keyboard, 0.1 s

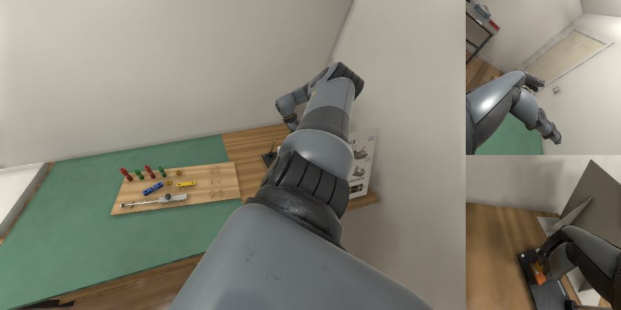R 331 560 601, 1 100 0, 79 -1 -61, 0, tips 19 46 115, 25 61 125, 6 58 123, -13 42 60. L -517 129 -71, -26 2 97, 96 -11 26, 96, tips 17 13 122, 29 -106 123, 6 -107 125, -18 -107 121. Base. Head -57 48. Camera 1477, 0 74 67, 100 0 0

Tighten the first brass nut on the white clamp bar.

R> z46 thumb 0 -5 1 middle 0 3 0 ring 0 0 1
